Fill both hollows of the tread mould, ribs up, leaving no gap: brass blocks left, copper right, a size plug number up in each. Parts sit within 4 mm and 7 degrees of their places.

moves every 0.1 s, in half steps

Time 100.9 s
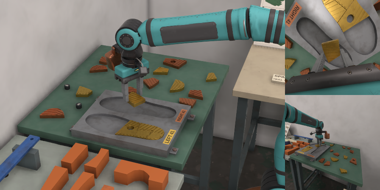C532 R495711599500600501423501436048

R417504390498444501500
R429508407498454501500
R453520437498468501500
R472528465498482501500
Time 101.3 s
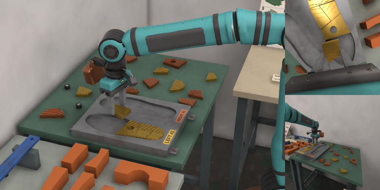C532 R482714582500600501445501416048

R489530485
R496522495
R502512499
hold
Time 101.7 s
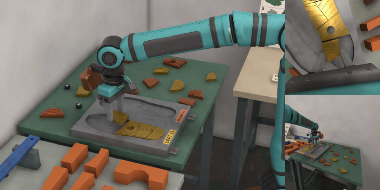C532 R481718581500600500447500415048

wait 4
R503496501
R503496503
hold
hold
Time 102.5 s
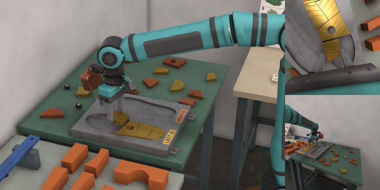C532 R482718581500600500447500415048

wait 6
R504496499
R504500499
R504504499
R502508499
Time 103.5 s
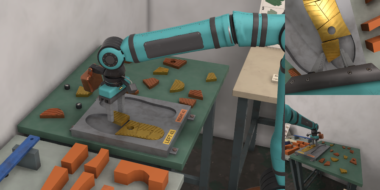C532 R482719581500600500447500415048

R502510499
R503508501
R504508501
R504506501
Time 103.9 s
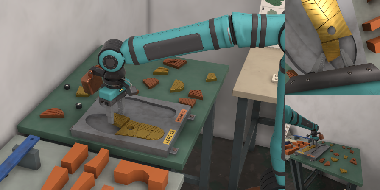C532 R482721581500600500447500415048

R506506500
R504504501
hold
hold
